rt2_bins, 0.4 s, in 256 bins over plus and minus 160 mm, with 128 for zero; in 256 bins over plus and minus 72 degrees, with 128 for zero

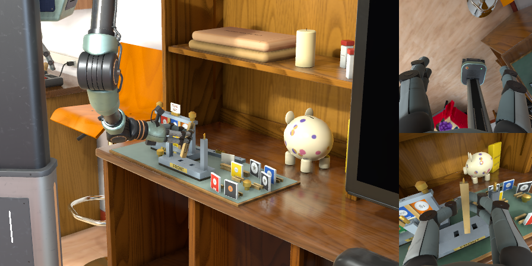R 272 -422 142, 50 -84 -20, -87 -47 -17, 5, tips 0 -12 144, 12 10 146, -12 10 146. L 599 164 284, 0 0 -100, 0 -100 0, 126, tips 0 75 145, 12 -74 147, -12 -74 147. Base. Camera -1696 -587 741, 95 6 -29, 6 -100 0

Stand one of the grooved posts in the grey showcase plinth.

0 127 123 124 106 133 142 255 128 128 128 128 128 128 128 128 128 128 128 128 128 128 128 0 128 128 128 128 128 128 128 128 128 128 128 128
